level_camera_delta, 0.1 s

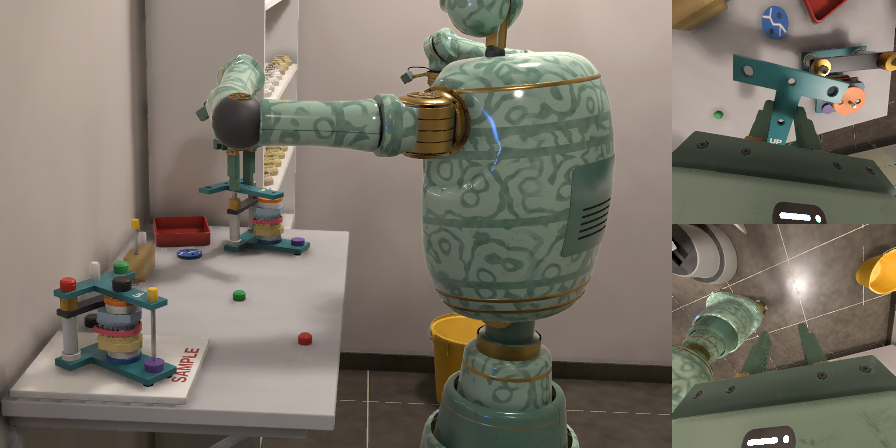R 259 445 2355, 0 100 -2, 16 2 99, 40. L -174 471 1917, 1 100 -1, 60 0 80, 30. Base. Camera 1486, 1 28 96, 100 -3 0

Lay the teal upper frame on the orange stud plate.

R500500500500500500500 L516497548501483500490 B500500500
